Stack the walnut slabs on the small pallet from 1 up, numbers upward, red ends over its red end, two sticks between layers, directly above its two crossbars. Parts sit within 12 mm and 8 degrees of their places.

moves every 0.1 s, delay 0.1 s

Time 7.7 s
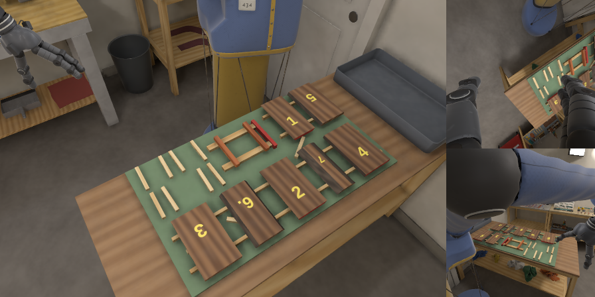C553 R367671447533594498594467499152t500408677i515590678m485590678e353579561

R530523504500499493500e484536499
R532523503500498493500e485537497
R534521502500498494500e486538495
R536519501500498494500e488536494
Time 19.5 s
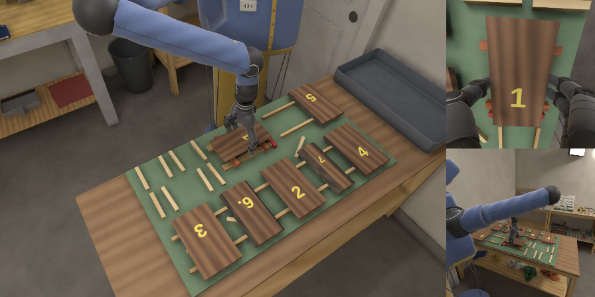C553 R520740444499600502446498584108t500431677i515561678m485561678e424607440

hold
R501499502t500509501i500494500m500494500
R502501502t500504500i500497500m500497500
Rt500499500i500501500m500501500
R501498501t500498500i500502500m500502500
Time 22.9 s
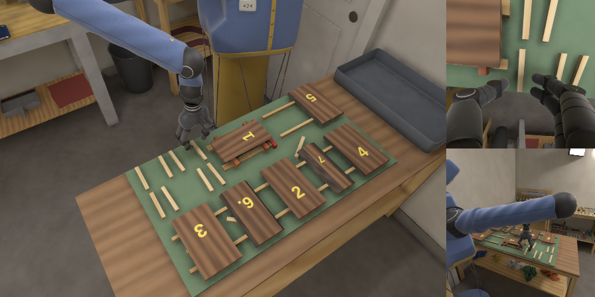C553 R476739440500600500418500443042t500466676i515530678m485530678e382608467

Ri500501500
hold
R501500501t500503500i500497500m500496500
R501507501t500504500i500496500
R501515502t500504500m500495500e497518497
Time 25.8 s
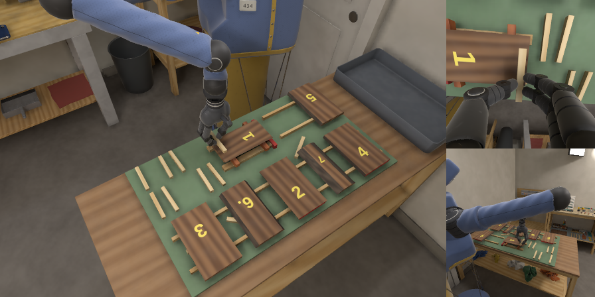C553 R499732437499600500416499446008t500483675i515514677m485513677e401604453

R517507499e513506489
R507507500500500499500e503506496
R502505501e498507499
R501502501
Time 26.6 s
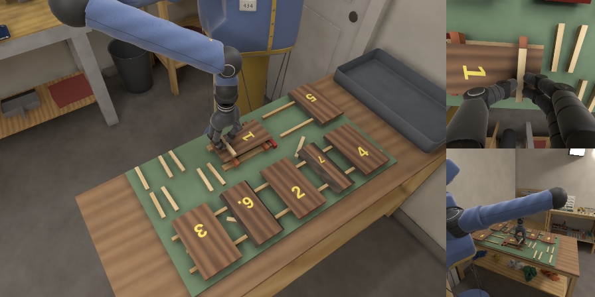C553 R504736436500600500416500446008t500483675i515514677m485513677e406607449

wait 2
R500501501500499500500t500511495i500490496m500490496
R499502501t500499500i500499500m500499500
R499502501t500499500i500501500m500501500
Rt500498500i500503500m500503500
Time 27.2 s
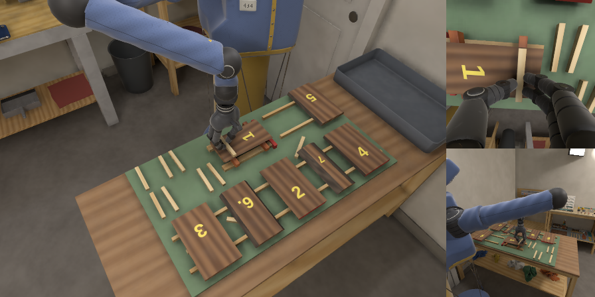C553 R503737436500600500416500445011t500481676i515514678m485514678e405607449

R501497501t500498500i500504500m500504500
R501494501t500492500i500510500m500510500
R501490501t500490500i500511500m500512500
R500487500t500493500
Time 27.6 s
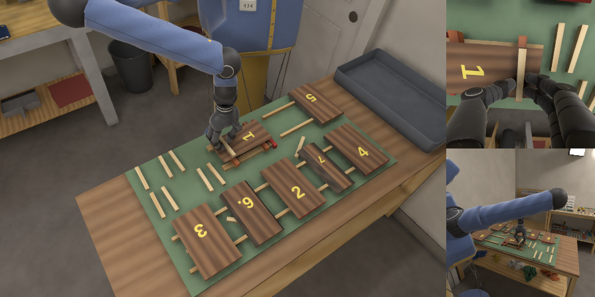C553 R503736436500600500416500445019t500478676i515519678m485519678e405607449

R500483491i500505500
R499482479500499500500
R496488462e501495502
R494497449500499501500e505499497
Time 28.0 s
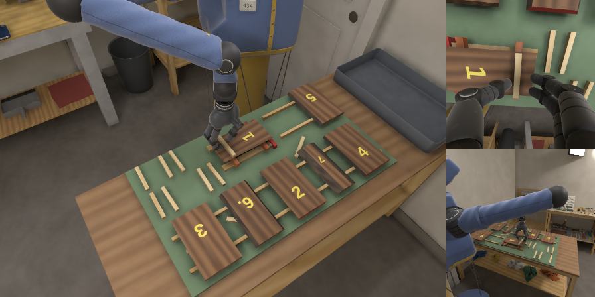C553 R503729430500600500417500445035t500471676i515528678m485528678e405603451

R494508446e509507492
R495516452500499500500e509513490
R497520467499499500500
R498518483
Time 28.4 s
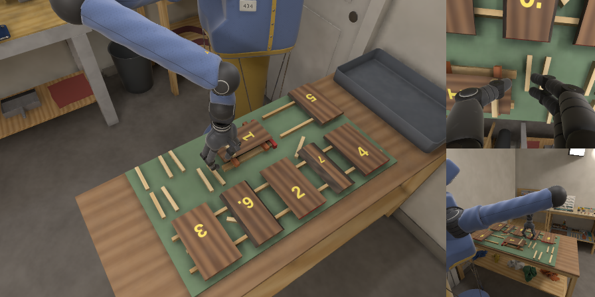C553 R500733410500600501417501444035t500471676i515528678m485528678e408605448

R500512495
R501505500
hold
hold
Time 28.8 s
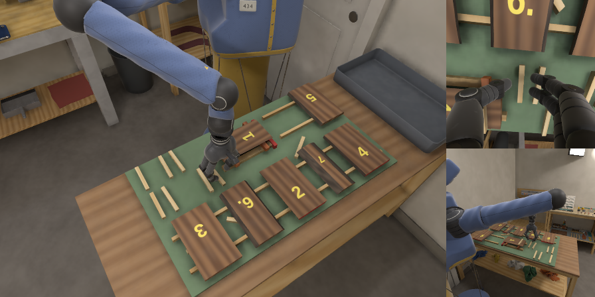C553 R500739405500600500418500443035t500471676i515528678m485528678e409609446

hold
R501508501t500503500i500497500m500497500
R502517501i500496500m500496500
R502521501t500504501
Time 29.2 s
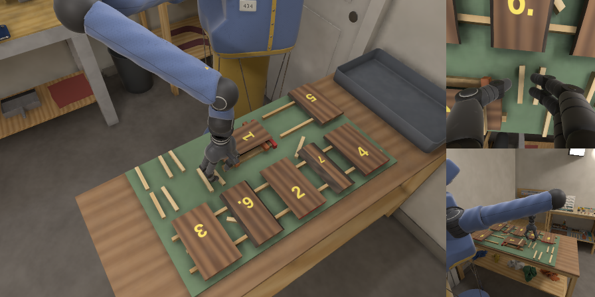C553 R500740405500600500418500443034t500471676i515528678m485528678e410610446

R502519502t500503501i500496501m500496501
R501514502t500504500i500496500m500496500
R501508501t500505500i500496500m500495500
R501503501t500505500i500495500m500495500
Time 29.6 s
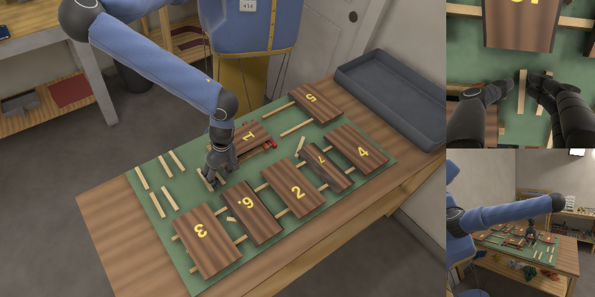C553 R500749405500600500418500443023t500477677i515522678m485522678e411615444

Rt500505500i500495500m500495500
Rt500505500i500495500m500495500
Rt500505500i500495500m500495500
Rt500505500i500495500m500495500
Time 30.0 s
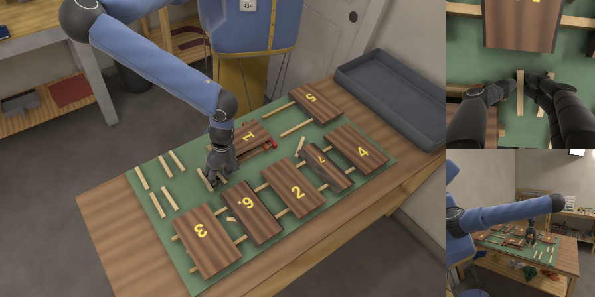C553 R501749405500600500418500443013t500481677i515517678m485517678e411615444

Rt500501500i500495500m500499500
R499499501t500510496i500494497m500493497
R500496501t500519491i500487494m500486494
R501493501t500527486i500482491m500480491
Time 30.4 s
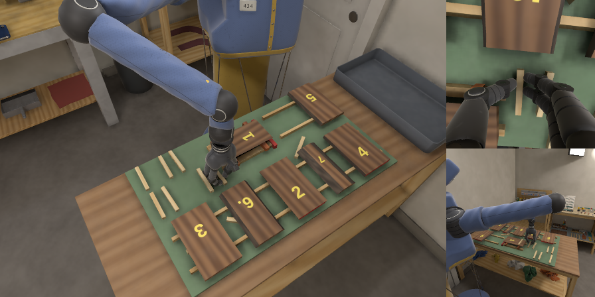C553 R500749405500600500418501443010t500482677i515514678m485515678e410615444

R502488502t500525487e502492501
R504480505t500524488i500481492m500480491
R508471509
R515465517
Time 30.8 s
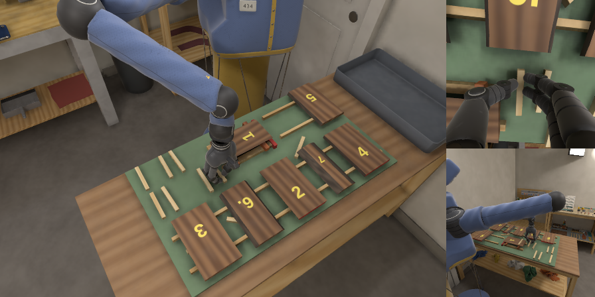C553 R501743406500600500418500443008t500484676i515514678m485514678e410610445

R523464526
R533471535
R539481541e523487492
R543491546501501500500e530492488
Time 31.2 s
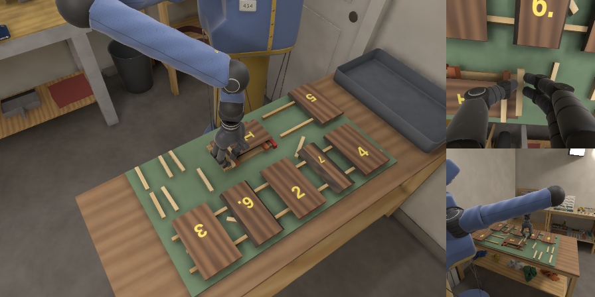C553 R510731416500600499418500443008t500484676i515514678m485514678e414604445

R544498548501502500500e534498485
R543503547e536501484
R540504544500501500500
R533507536
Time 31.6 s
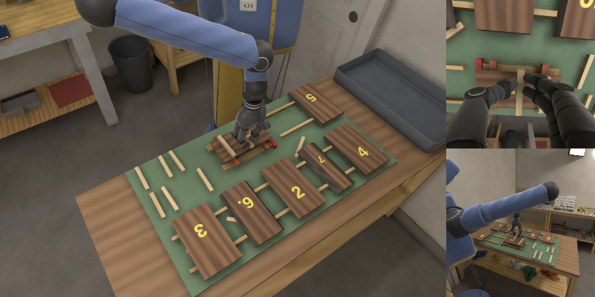C553 R530730438499600500417499445008t500484676i515514678m485514678e433601438

R524510527
R513511515
R506509507
R502506503
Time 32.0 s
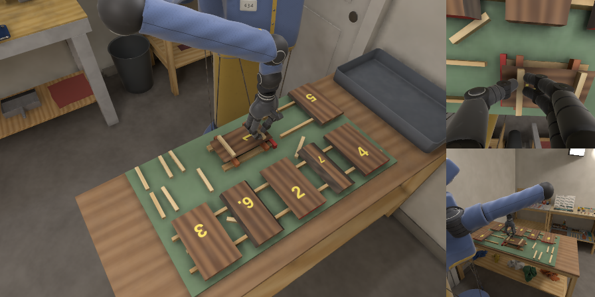C553 R538734447499600499416499445008t500484676i515514678m485514678e441604434

R501503502
hold
hold
hold
R501501500500501500500t500512495i500490496m500489496
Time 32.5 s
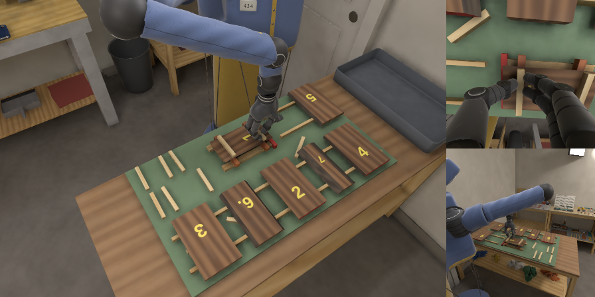C553 R538736448500600500416500445008t500484676i515514678m485514678e442605434

R500503500500502500500t500501500i500499500m500499500
R500503501t500499500i500501500m500501500
R501500501500501500500t500498500i500503500m500503500
R501498501t500497500i500504500m500504500
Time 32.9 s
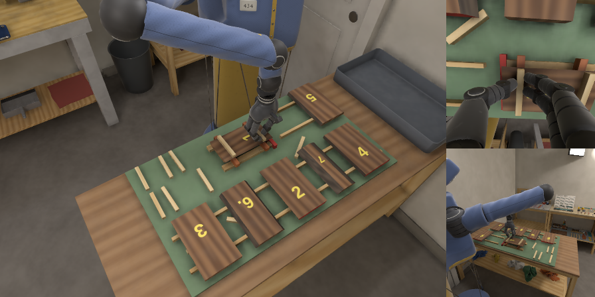C553 R538737447500600500415500447011t500482676i515515678m485515678e441606434

R501495501t500492500i500509500m500510500
R501490501t500483500i500516500m500517500
R501487501500501500500t500477500i500522500m500522500
R503483498500506500500t500474500i500526500m500525500e495491504
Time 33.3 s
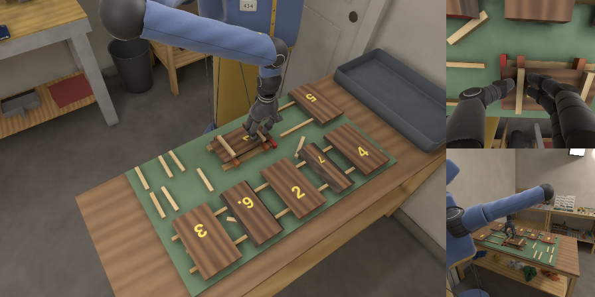C553 R538734447500600500415500447037t500469676i515528678m485529678e440604434

R505482494500514500500t500474500i500527500m500526500e497490504
R508486487500524500500t500474500i500527500m500527500e500495502
R510492481500533500500t500475500i500527500m500527500e503502499
R512496478500538500500t500477500i500525499m500522499
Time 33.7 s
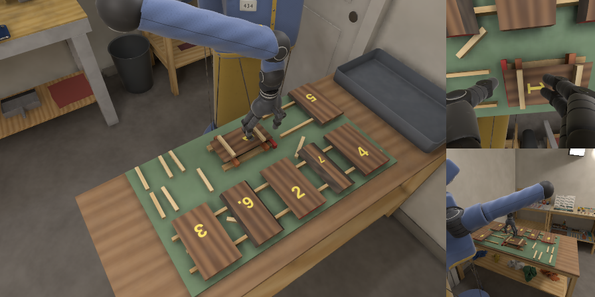C553 R540729443500600500404500472103t500436677i515561679m485561679e441601435

R513498477499540500500i500518499m500517499
R512499478499540501500m500510499
R512499478500540501500t500495500e510504496
R512500478500540500500e514492499
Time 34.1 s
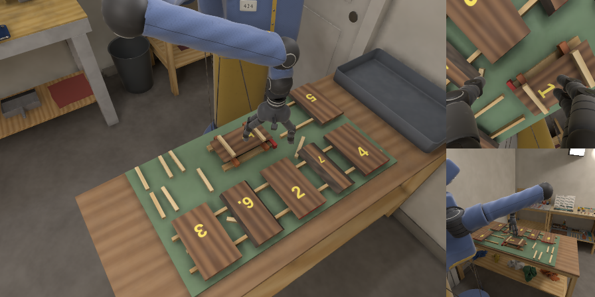C553 R545728434500600501403500523142t500417677i515583678m485581678e444604434

R512499478499540500500t500499500e513493499
R512499478499539500500e510503497
R512500477499540500500e508512495
R512501477499540500500e508514494
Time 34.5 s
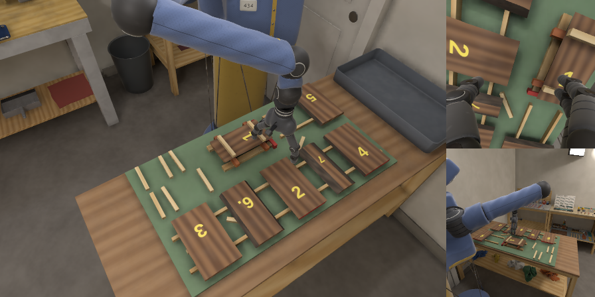C553 R550728424500600501432499573146t500415677i515583678m485583678e450602433

R513501478499540500500e510512494
R513502478499540500500e515499497
R512504478500540500500e516501497
R512505478499540500500e513511495
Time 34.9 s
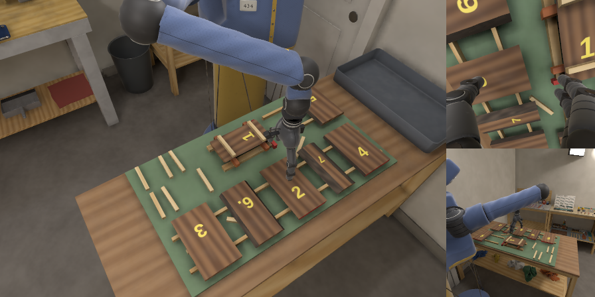C553 R555730414500600502486498599145t500415677i515583678m485583678e455605431

R512506477499540500500e508518494
R512506477499540500500e510521493
R512506477499540500500e513512495
R511507479499537500500e517503497
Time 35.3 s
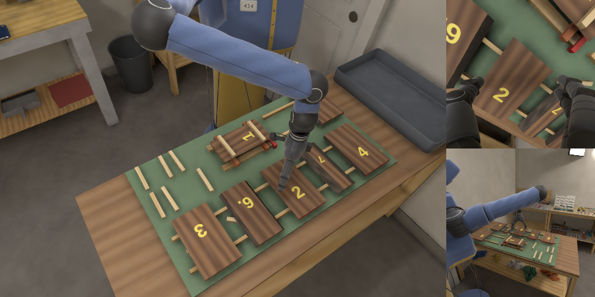C553 R561733402501600502551498586145t500415677i515583678m485583678e462612428

R511507482499533500500e514506497
R508507488499524499500e508513496
R504509493499515499500e503512497
R502506497e502509498
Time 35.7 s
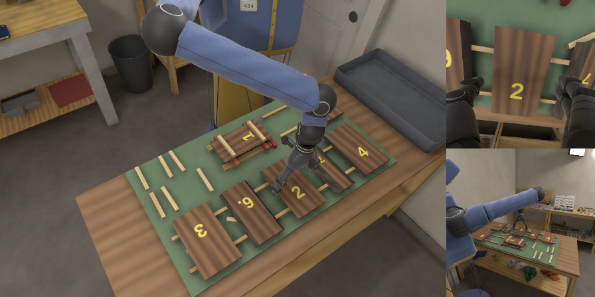C553 R564737395501600501582498557145t500415677i515583678m485583678e466614427

R502503500500502500500e503508498
Re502504499
R501499502
hold
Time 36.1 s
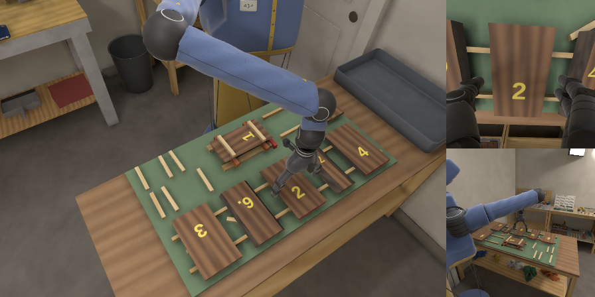C553 R565738395502600501584498554145t500415677i515583678m485583678e466615427

hold
R501499501
hold
R501502501
R500507501
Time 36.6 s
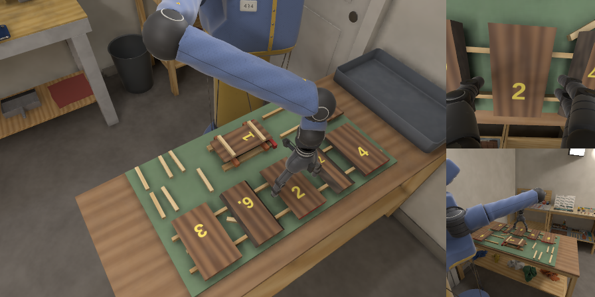C553 R565739395502600501584498554145t500415677i515583678m485583678e466615427

R499511501499499500500
R500512500
R500510501
R501507501
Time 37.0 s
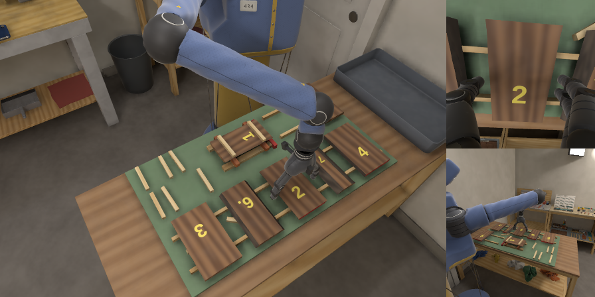C553 R564744394502600501584498555145t500415677i515583678m485583678e466619426

R501503501
hold
hold
hold
Rt500509500i500491500m500491500
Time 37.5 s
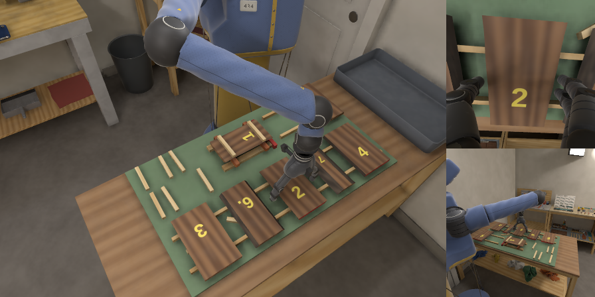C553 R564745394502600501584498555145t500415677i515583678m485583678e466619426

Rt500512500i500488500m500488500
Rt500510500i500488500m500488500
Rt500506500i500489500m500488500
Rt500498501i500499501m500498501
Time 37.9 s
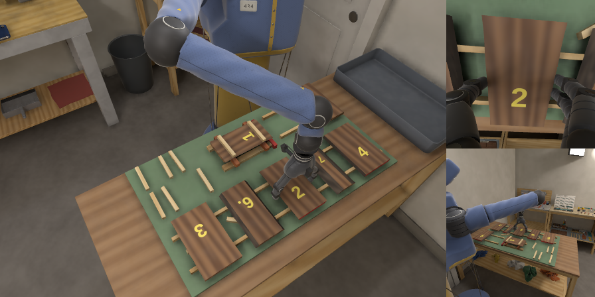C553 R564745394502600501584498555125t500424677i515572678m485572678e466619426

Rt500506502i500496501m500495501
R500499501t500514503i500492502m500491502
Rt500516503i500490502m500490502
R501498502t500518502i500486501m500485501
R501496502
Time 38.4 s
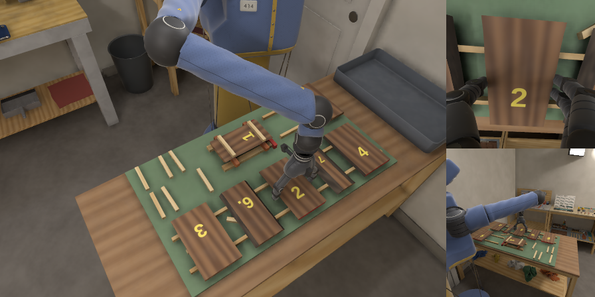C553 R564745394501600500584499555124t500425678i515571679m485571679e466619426

R501493501t500517501
R501490501m500486501
R499485503500499500500
R496479507500496500500
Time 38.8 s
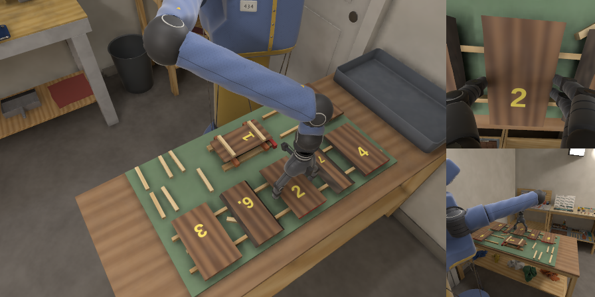C553 R564742395502600501583498555123t500424677i515570678m485570678e465618426

R490474513500489500500e489482505
R482473522500480501500e481475508
R474475532500472501500e473475510
R467480540501465500500e465476513
